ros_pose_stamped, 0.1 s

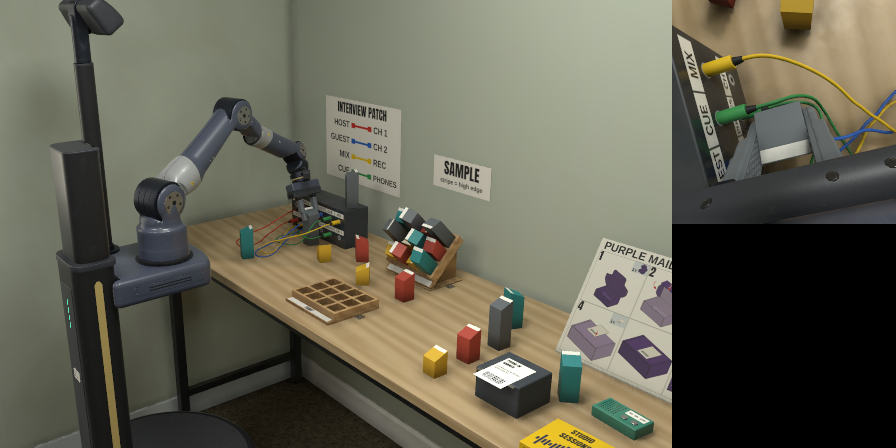R 634 76 104, 0 -40 -91, -100 2 0, 40. Base. Camera -781 -1911 884, 58 75 -31, 79 -61 -1
pose: {position: {x: 0.6338, y: 0.0761, z: 0.1036}, orientation: {x: 0.685, y: -0.698, z: 0.146, w: 0.146}}
gripper: {position: 0.0396}
base: {forward: 0.0000, left: 0.0000, turn_left: 0.000}

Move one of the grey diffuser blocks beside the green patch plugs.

pose: {position: {x: 0.6339, y: 0.0763, z: 0.0992}, orientation: {x: 0.685, y: -0.698, z: 0.147, w: 0.145}}
gripper: {position: 0.0299}
